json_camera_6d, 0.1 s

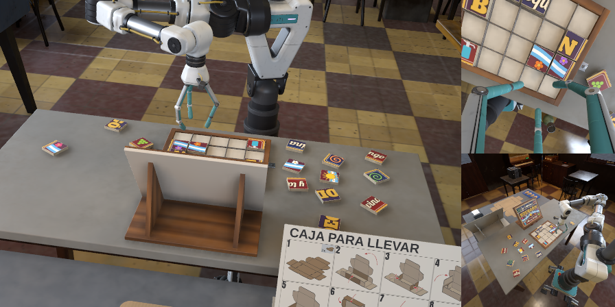R -118 -100 1754, -6 84 54, -97 -18 16, 73, tips 0 -43 199, 37 22 200, -37 21 200. Base. Camera 936, 6 -84 -54
{"arm": {"position": [-0.118, -0.100, 1.754], "rotation": [-0.231, 0.517, -0.824, -0.971, -0.176, 0.161], "gripper": 0.073, "thumb": [0.000, -0.043, 0.199], "index": [0.037, 0.022, 0.200], "middle": [-0.037, 0.021, 0.200]}, "base": [0.000, 0.000, 0.000]}

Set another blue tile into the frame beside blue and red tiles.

{"arm": {"position": [-0.196, -0.113, 1.763], "rotation": [-0.273, 0.510, -0.816, -0.960, -0.198, 0.198], "gripper": 0.073, "thumb": [0.000, -0.043, 0.200], "index": [0.037, 0.022, 0.200], "middle": [-0.037, 0.021, 0.199]}, "base": [0.000, 0.000, 0.000]}
